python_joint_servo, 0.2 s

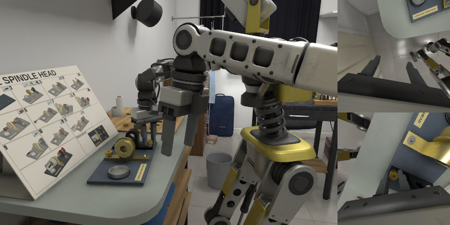R joints 78 22 -89 100 -102 89 -39, 405 -37 904, 0 -1 -100, 89 46 -1, 24. L joints 80 81 -67 128 -89 95 2, 353 320 1030, 15 0 -99, -68 -72 -10, 72. Torso joints 429. Base. Camera 427 793 1229, -11 -96 -26, -99 12 -2
right.servo_j([1.358, 0.378, -1.546, 1.745, -1.774, 1.559, -0.679])
right.gripper.move(0.024)
left.servo_j([1.390, 1.412, -1.165, 2.226, -1.560, 1.664, 0.040])
left.gripper.move(0.072)
torso.move(0.429)
base.move(0.000, 0.000, 0.000)

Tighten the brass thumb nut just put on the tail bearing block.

right.servo_j([1.330, 0.378, -1.510, 1.744, -1.791, 1.586, -0.164])
right.gripper.move(0.016)
